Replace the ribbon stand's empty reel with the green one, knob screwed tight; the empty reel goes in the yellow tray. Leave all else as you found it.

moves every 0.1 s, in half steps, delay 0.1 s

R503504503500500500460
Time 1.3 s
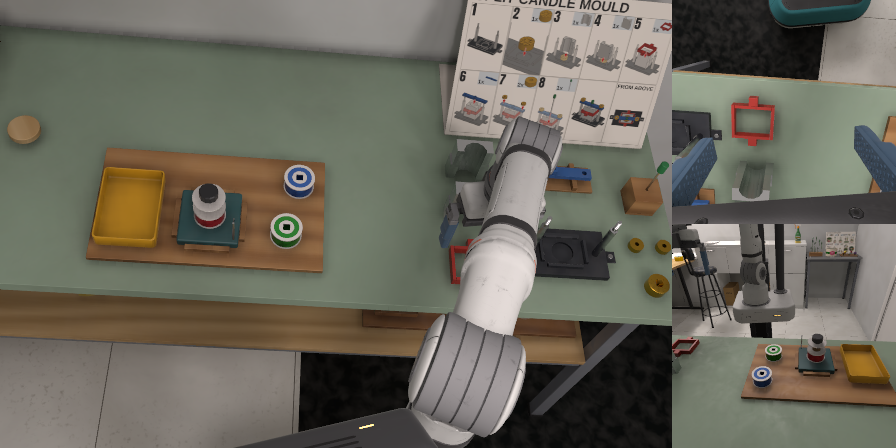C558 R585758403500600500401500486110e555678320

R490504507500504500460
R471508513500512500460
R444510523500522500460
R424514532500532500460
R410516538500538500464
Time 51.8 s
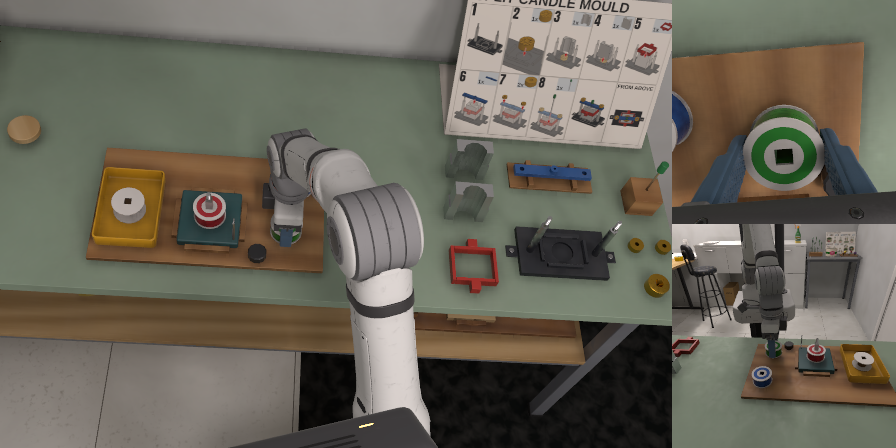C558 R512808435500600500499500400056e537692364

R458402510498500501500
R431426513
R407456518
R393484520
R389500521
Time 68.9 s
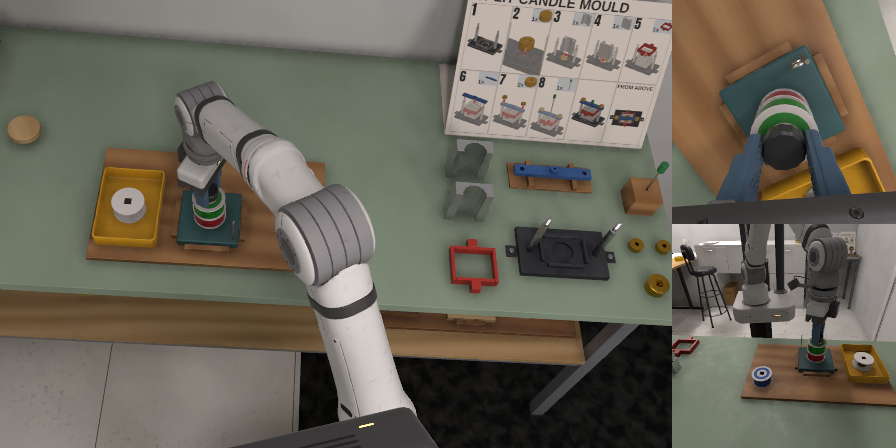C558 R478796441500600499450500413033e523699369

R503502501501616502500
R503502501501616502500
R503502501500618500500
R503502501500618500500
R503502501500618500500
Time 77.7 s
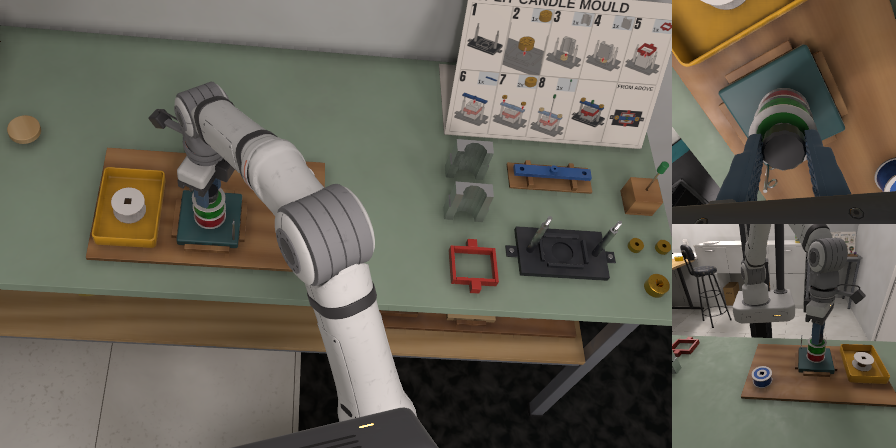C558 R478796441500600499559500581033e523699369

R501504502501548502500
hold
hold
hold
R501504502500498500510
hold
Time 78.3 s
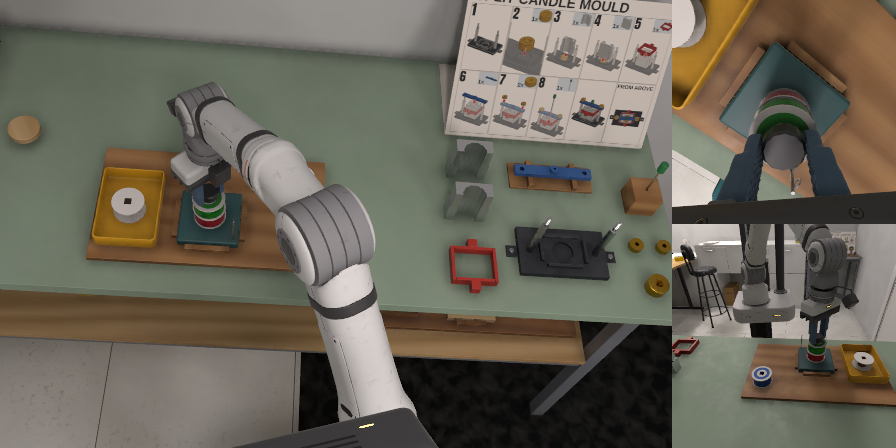C558 R478796441500600499574500567033e523699369

hold
hold
hold
hold
R503502503500476500500
R503502503500432500500
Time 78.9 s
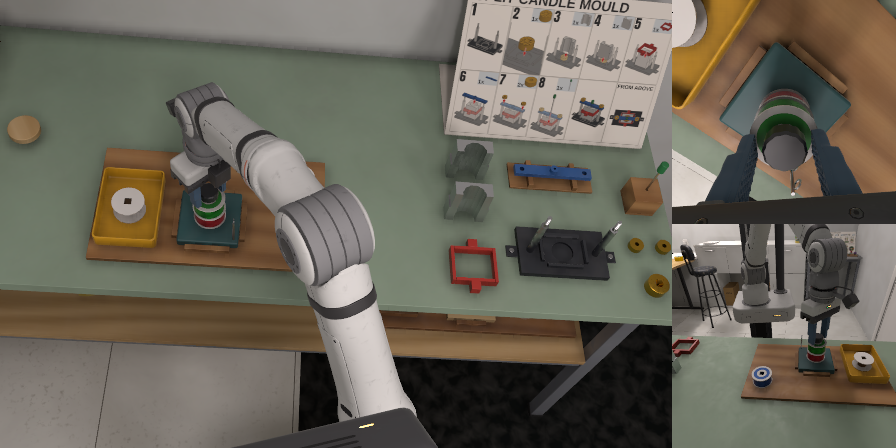C558 R477796441500600500573500568043e523699369

R503502501500398500500
R501504502500384500500
R501504502500382500500
R501504502500382500500
R503502501500382500500
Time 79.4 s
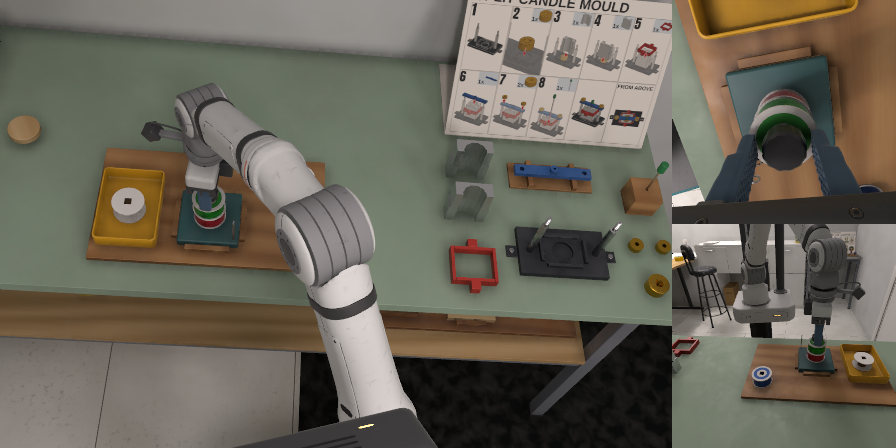C558 R477796441500600500500500600043e523699369

R503502501500384500500
R503504503500384500500
R502504504499382498500
R501504502499382498500
R501502502500384500500
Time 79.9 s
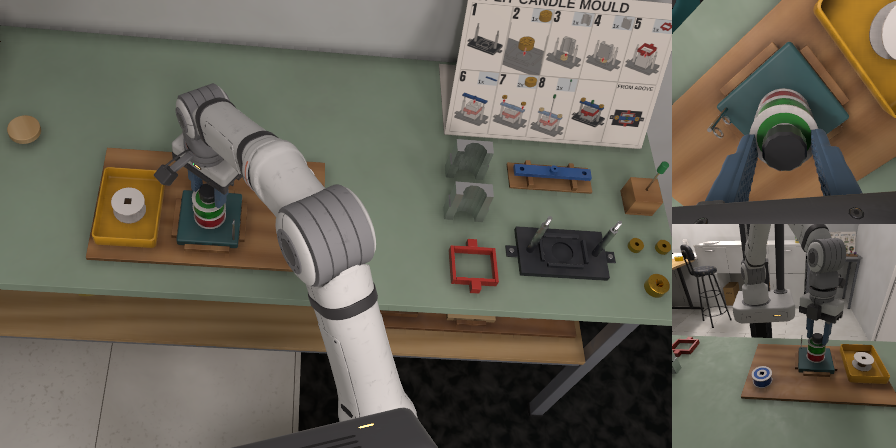C558 R478796441500600500413500550043e523699368

R503502501500384500500
R503502503500382500500
R501504502499382498500
R501504502499382498500
R503502501500384500500
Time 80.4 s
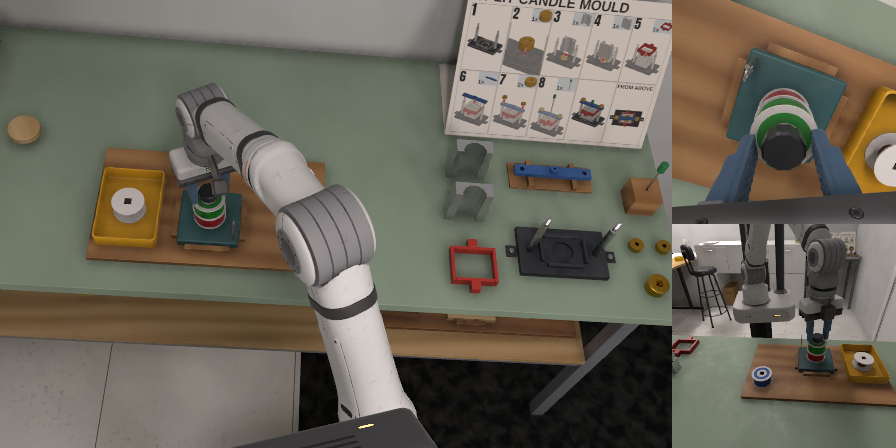C558 R477796441500600500413500450043e523699368

R503502503500384500500
R503502503500382500500
R501504502499382498500
R501504502500384500500
R503504501500384500500
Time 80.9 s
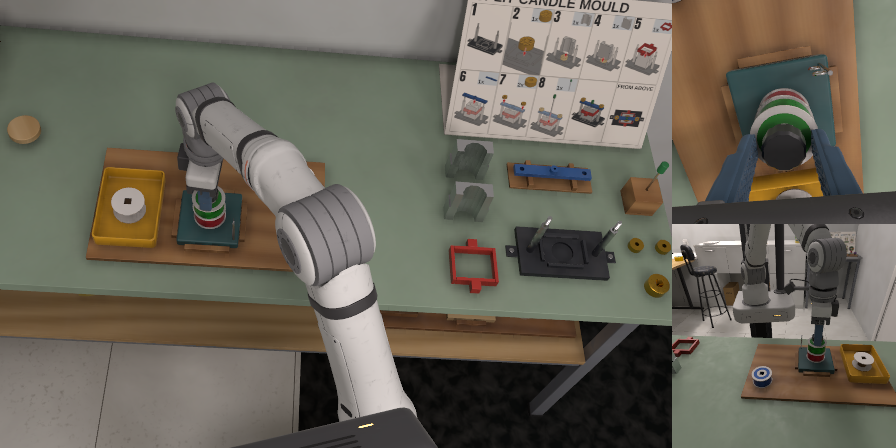C558 R478796441500600500500500400043e523699369

R503502501500382500500
R503502501500382500500
R501502502500382500500
R502504504500384500500
R502504504500408500500
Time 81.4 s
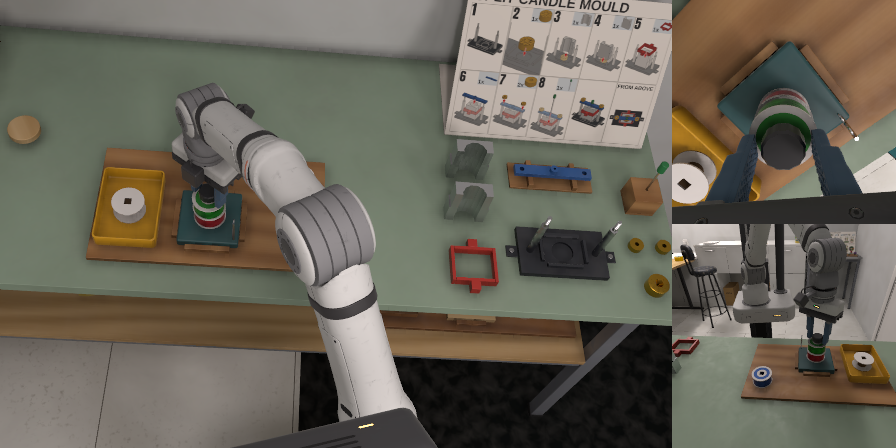C558 R478796441500600500587500450043e523699369

R503504503500452500500
R503502501
hold
hold
R501502502500500500460
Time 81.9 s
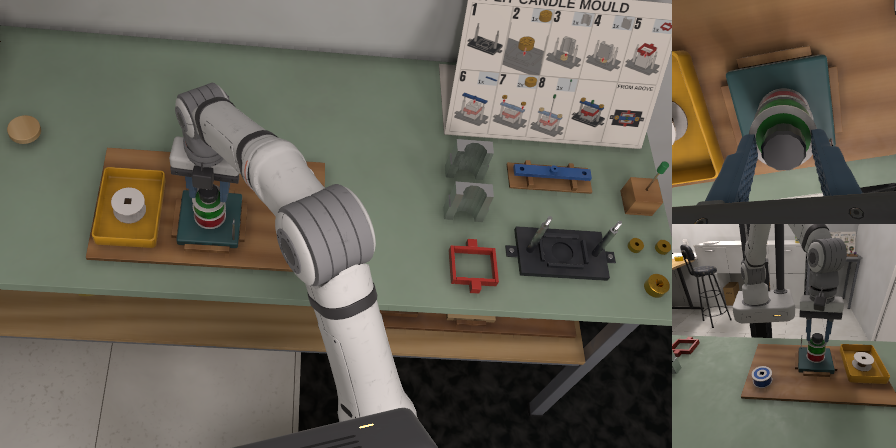C558 R478796441500600500599500489043e523699369

R502502504500500500460
R503502503500500500460
R503504501
R503504501500500500466
hold
R503504501500526500500
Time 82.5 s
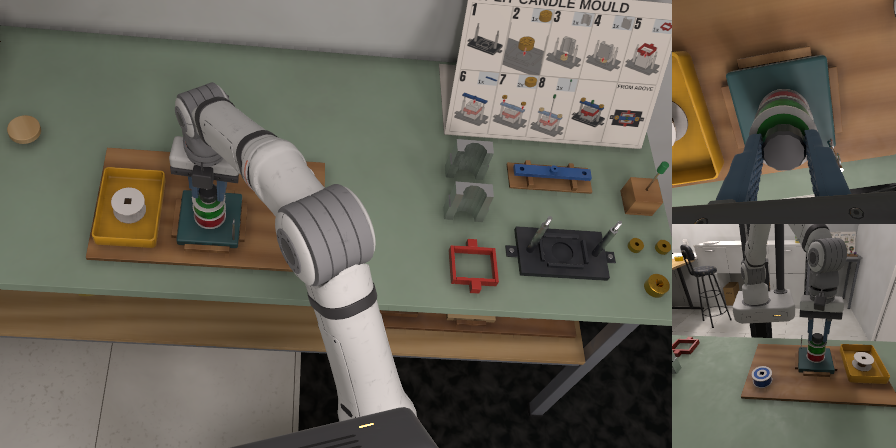C558 R478796441500600500599500490032e523699369

R503504501500570500500
R501504502500604500500
R501504502501614502500
R501504502501616502500
R501504502501618502500
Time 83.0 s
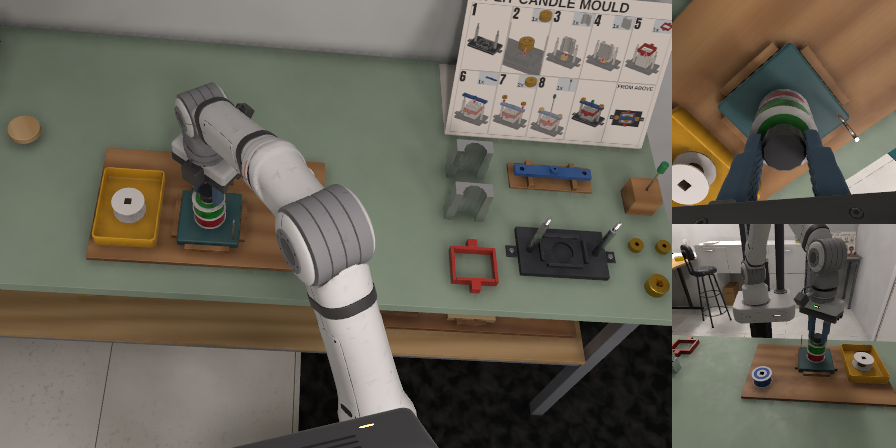C558 R478796441500600500567500426032e523699369

R501504502501618502500
R501504502501618502500
R501504502501618502500
R501504502501616502500
R501504502501616502500
